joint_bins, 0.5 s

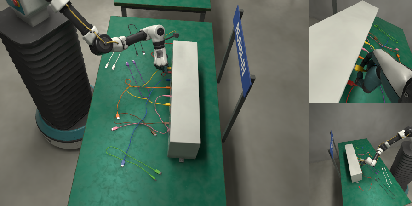R joints 4 44 73 8 -96 140, 295 -666 103, 19 -24 -95, -82 -57 -2, 2, tips 18 34 105, 18 58 107, 7 44 63, -10 42 57, -22 41 51. Torso joints 439. Base. Camera -634 -1265 1344, 46 34 -82, 62 -78 3

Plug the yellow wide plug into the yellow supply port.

133 126 122 124 128 124 0 128 128 128 128 128 128 128 128 128 128 128 128 128 128 128 128 128 128 128
